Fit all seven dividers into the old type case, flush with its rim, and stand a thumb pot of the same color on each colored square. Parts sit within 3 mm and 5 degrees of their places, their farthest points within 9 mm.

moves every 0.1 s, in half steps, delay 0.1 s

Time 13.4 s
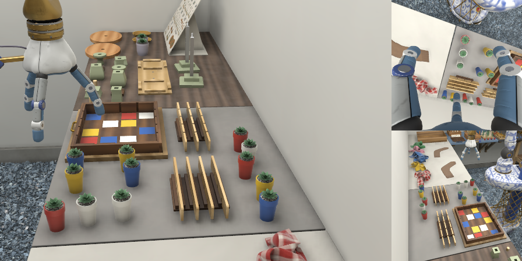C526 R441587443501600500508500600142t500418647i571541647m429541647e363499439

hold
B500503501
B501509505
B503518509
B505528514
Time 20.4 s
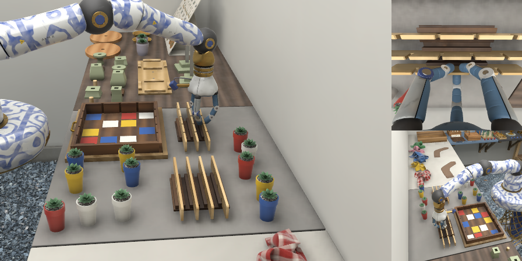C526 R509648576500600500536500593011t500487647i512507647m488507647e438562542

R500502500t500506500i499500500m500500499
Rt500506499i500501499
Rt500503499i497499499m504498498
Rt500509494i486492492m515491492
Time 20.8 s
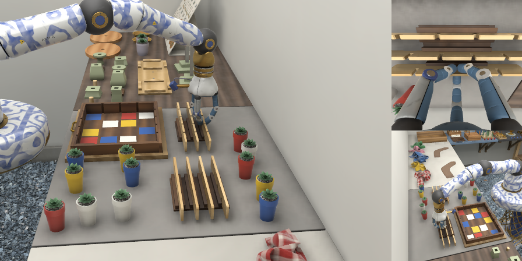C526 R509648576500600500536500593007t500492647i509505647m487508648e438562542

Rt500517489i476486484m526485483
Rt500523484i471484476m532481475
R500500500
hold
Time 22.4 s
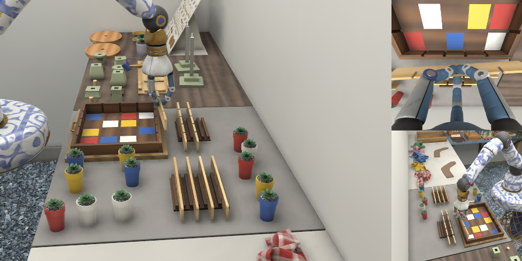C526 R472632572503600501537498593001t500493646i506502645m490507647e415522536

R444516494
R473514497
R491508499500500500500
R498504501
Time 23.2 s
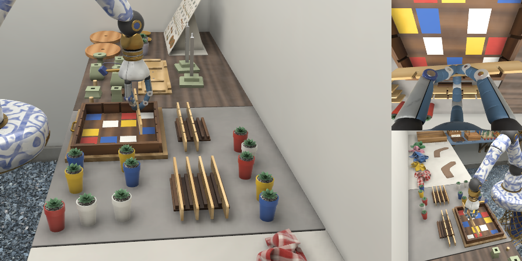C526 R458635570503600501536498593001t500493646i506502645m490507647e408517536

R498506494502506499500
R498510490504510499500
R499512492501508497500
R500514496501506497500
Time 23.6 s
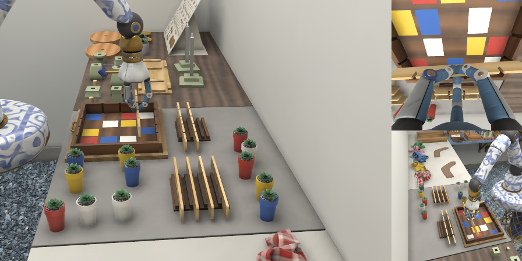C526 R458637569504600502540497592001t500493646i506502645m490507647e408517535

R499516498
R499516498
R500518500
R500518500
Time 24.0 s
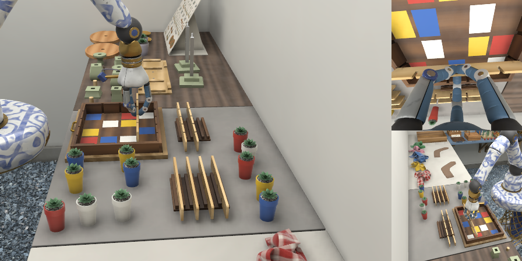C526 R458640569505600503542496590000t500493646i506501645m490507647e409518536

R500514500
hold
hold
hold
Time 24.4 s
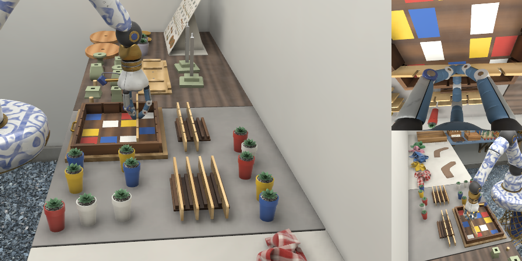C526 R458642568505600503542496590000t500493646i506501645m490507647e410519537

R501504502t500512493i485492490m516490490
R501504502500498500500t500501500i499500500m501500500
R501506502500494500500t500499500i501500500m499500500
R501502502498492501500t500499500i501501500m499501500
R503482501498492501500t500499499i501501499m499501499
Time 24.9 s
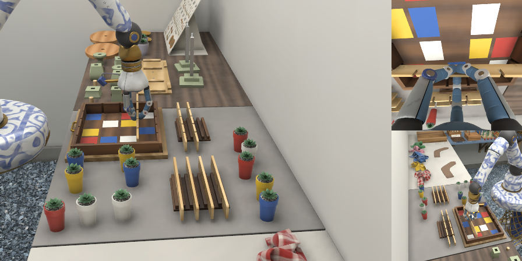C526 R458643569505600503540496592005t500491647i507502646m488508647e411519537

R504464500500494500500t500498499i502501499m499501499
R511464500499496498500t500491499i508506500m494504499
R516478502t500489500i510507501m494503500
R514494503t500492500i508506501m496502500
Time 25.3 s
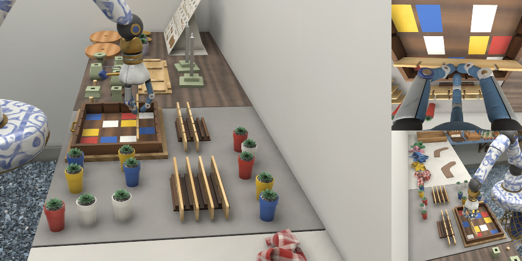C526 R460637569505600502536496593014t500485646i512505645m485510646e409517535

R509506501i504504501
R504518500
R502526499
R500532500t500500501
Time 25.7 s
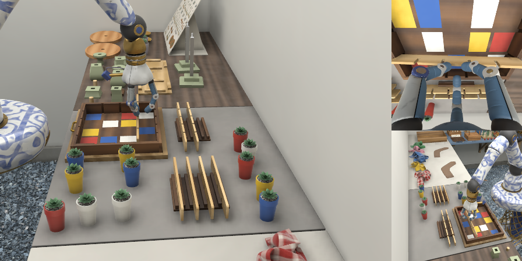C526 R461638569505600502536496593024t500480646i517509646m482511646e410518536

R502538499
R502540499t500501500i498499500m503498499
R500538500t500504499i493496498m507495497
R500528500i494497498m506496497
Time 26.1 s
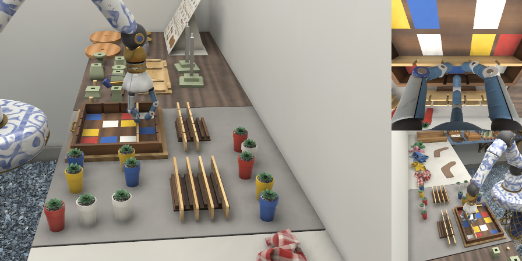C526 R461644569505600502536497593022t500481645i516510645m484510646e413521538

Rt500502500
Ri500499500m501499500
Rt500499502
Rm499500501
R502510506t500497503i504501502m497502501
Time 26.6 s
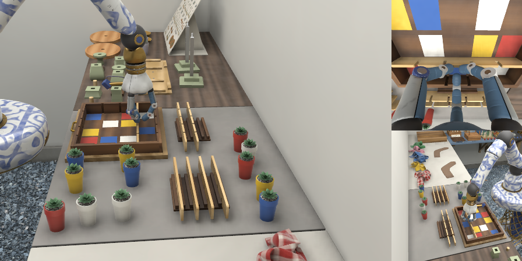C526 R461645569505600501536498593012t500484643i511507643m488507644e413522538

R505496507t500493503i508504503m493504502
R515478505t500491503i510505503m491506502
R529462504t500492502i508505502
R559462509501500502500t500496501m495503501
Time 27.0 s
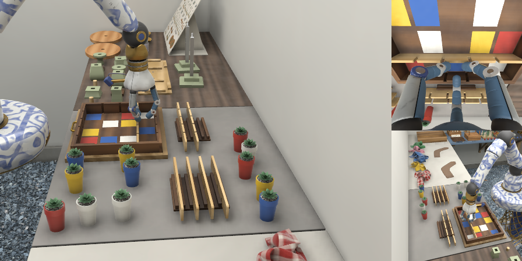C526 R463641570505600501536497593028t500477646i519511646m481511646e413521538

R589474515
R608490518500500504500
R612496517500500504500
R605502515
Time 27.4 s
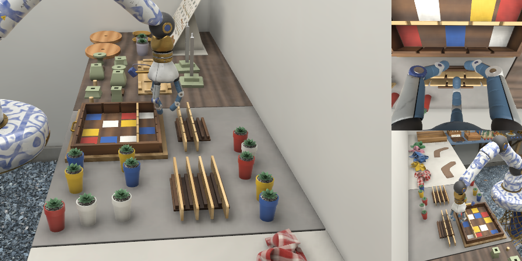C526 R482637573502600501536499593035t500474647i522513647m478513647e420528538

R593506513501500502500
R568512510
R543516507
R520512503
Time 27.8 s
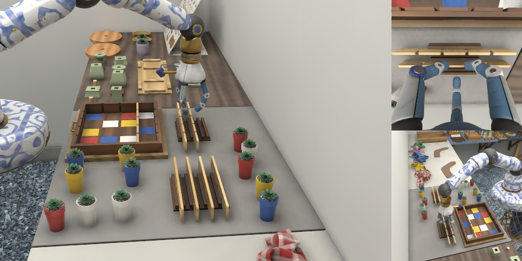C526 R500638576499600501536500593035t500474647i522513647m478513647e432545540

R507508502
hold
R500502500
hold
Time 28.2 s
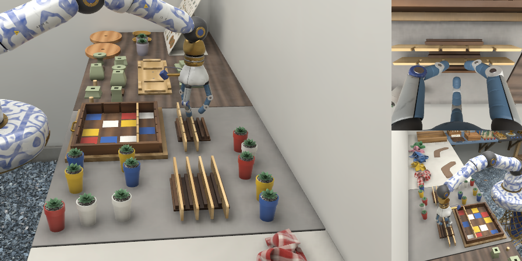C526 R501640576500600501536499593035t500474647i522513647m478513647e434549540

hold
R495516493t500504500i498498500m503498500
R492532490t500506500i496497500m504497500
R495534491t500506500i496497500m505497500
R497530497t500506500i495498500m505497500
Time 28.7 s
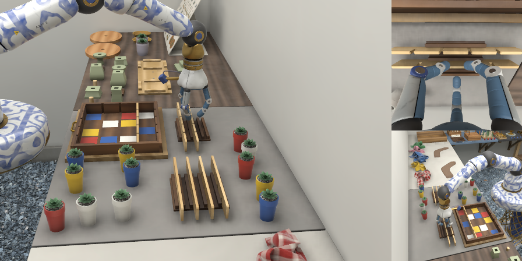C526 R501643575500600501536499593030t500477647i521512647m480511647e434549540

R500518500t500506500i495498500m505497500
R500508500t500506500i495497500m505497500
R500502500t500506500i495497500m505497500
Rt500506500i495497500m505497500
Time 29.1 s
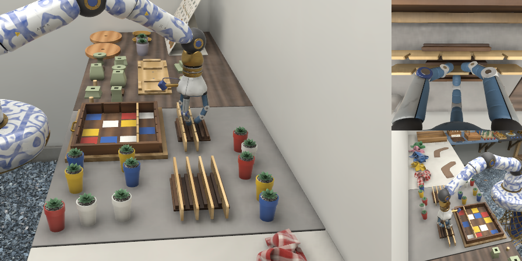C526 R500648575500600501536499593017t500485647i515509647m485508647e435551540

R500500500t500506500i495497500m505497500
Rt500506499i495497499m501500499
Rt500507499i495497500
Rt500504499i495497500
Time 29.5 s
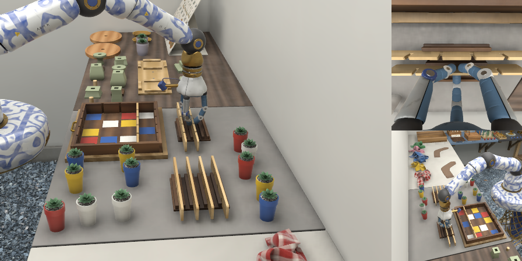C526 R500648575500600501536499593007t500490648i510506647m488507648e435550540

Rt500501499i495497500
R500502500t500506497i493496496m509494496
Rt500516491i483490487m520488488
Rt500524484i474485476m529483478
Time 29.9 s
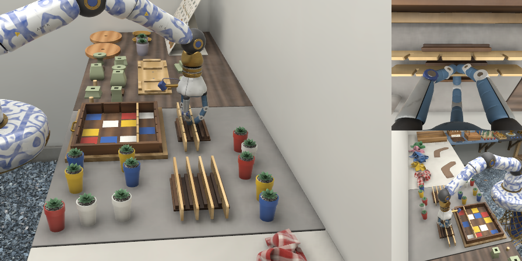C526 R500648575500600501536499593004t500492647i507503648m487508647e435551540

R500496500t500525483i472484475m530482476
R500484500
R497468499
R486446497
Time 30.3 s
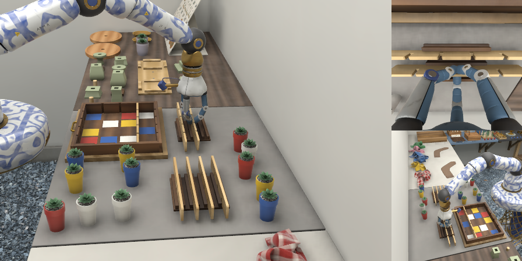C526 R500647575500600501536499593000t500495646i505503646m489507646e435550540

R466432496
R433434492
R403450488500502500500
R385470486499504498500e422406492
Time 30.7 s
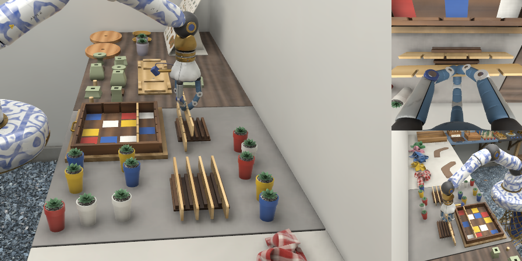C526 R493635574501600501536499593000t500495646i505503646m489507646e428537538

R379484487499506498500
R377494485499506498500
R378502485500504500500
R385506484500504500500
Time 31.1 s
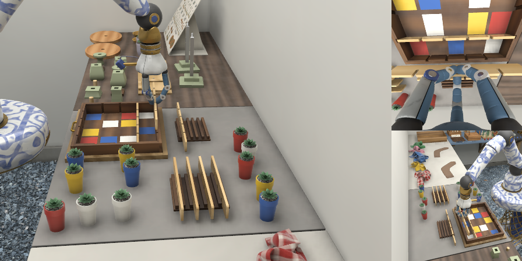C526 R468630570504600501540497592000t500495646i505503646m489507646e411518535

R396510486500504500500
R421518490
R450524493
R478520498
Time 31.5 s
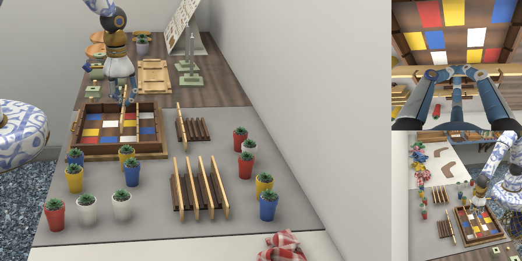C526 R447633567505600502542496591000t500495646i505503646m489507646e399510532

R493512498
R500504500
hold
hold
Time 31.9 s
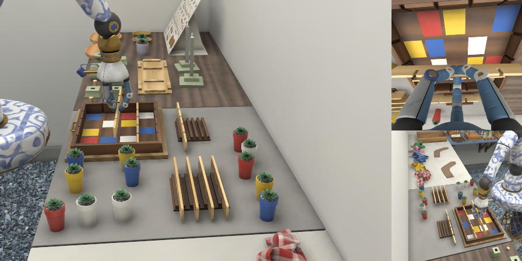C526 R444636567504600502542497591000t500495646i505503646m489507646e400511533

hold
R499502498500498500500
R499506498499494498500
R500512500
R500514500500496500500
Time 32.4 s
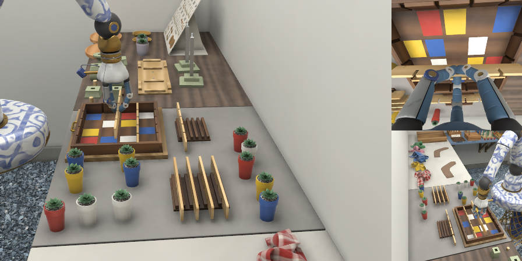C526 R444636566505600502540497592000t500495646i505503646m489507646e400511533

R500516500
R500516500
R500518500
R500518500
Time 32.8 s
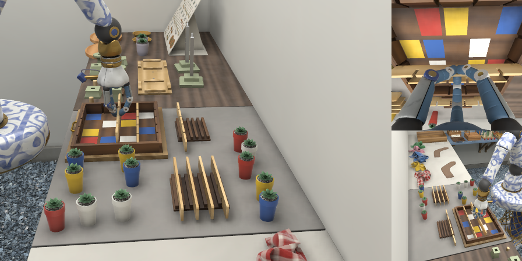C526 R444640567504600502538497592000t500494646i505503646m489507646e402513535

Ri473485476
hold
hold
R501506502t500518488i479488483m523486484
Rt500506497i492496496m508495496
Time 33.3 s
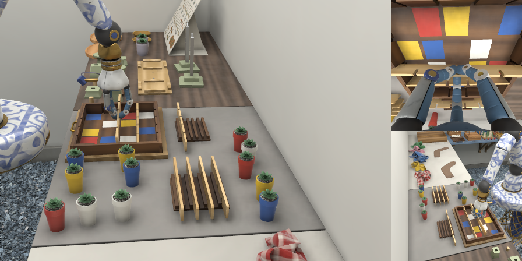C526 R444642566505600502538497592000t500494646i505503646m489507646e403513535

R501506502t500499500i501500500m499500500
R501502502500498500500t500499500i501501500m499501500
R503484501500496500500t500499500i501501500m499501500
R506464500t500499499i501501499m499501499
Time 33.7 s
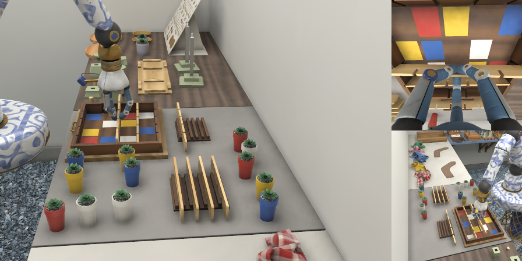C526 R444642567505600502538497592005t500492647i507503647m487508647e403514536

R511464500t500494499i505504499m496503499
R516476502499500498500t500487499i510507500m492505500
R514494503t500489500m494503500
R510504503i506504501m497501501
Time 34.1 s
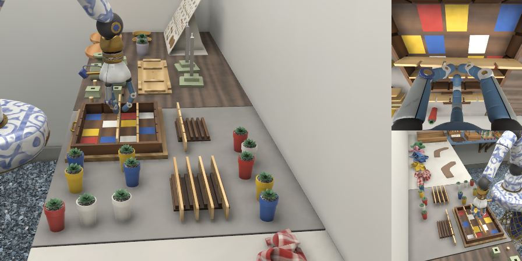C526 R446636567505600502537497593015t500486646i512507646m484510646e401511533

R505518502m501499500
R503528501i501500500
R500534500
R501540497m501499500
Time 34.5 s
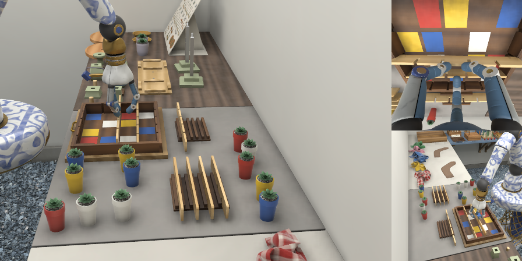C526 R447639568505600502537497593025t500479646i517509645m481511646e403513535

R501540497t500501500i498499500m503498499
R500538500t500503499i494497497m507496497
R500528500t500506498i491496496m509495496
Ri493496497
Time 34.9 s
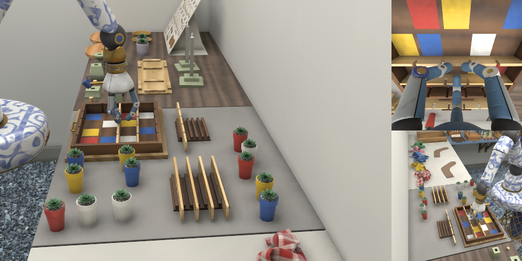C526 R447644567505600501537497593020t500482644i515509645m484509645e406516537

Rt500505500i494496498m506496497
Rt500502501
R504516505i499499500m502499499
R501502504t500495504i503502502m497502501
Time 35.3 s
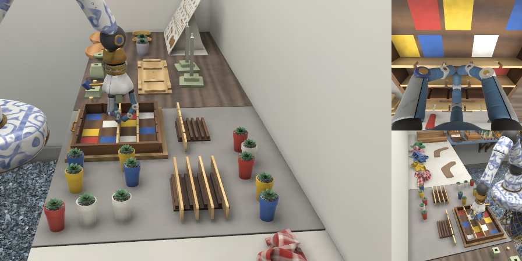C526 R447645567505600500537498593003t500489641i507504641m492504642e407517538

R506486504t500489505i510506504m491506503
R519468504t500486505i514508505m487508505
R538456505i512507504m488507504
R573464511501498502500
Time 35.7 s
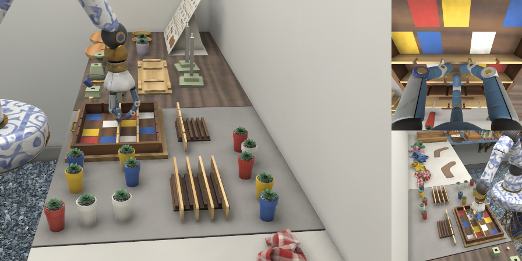C526 R449642568505600501537497593020t500480645i515509644m485509644e406515536

R605478515500498504500
R620490516500500504500
R620498516500500504500
R615502516
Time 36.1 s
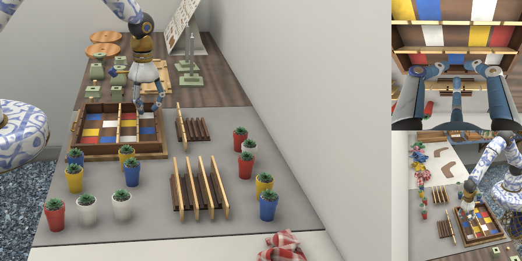C526 R469636571502600501536499593034t500475646i522513647m478513647e415522536

R605506515501500502500
R577512511
R550516507
R525514503
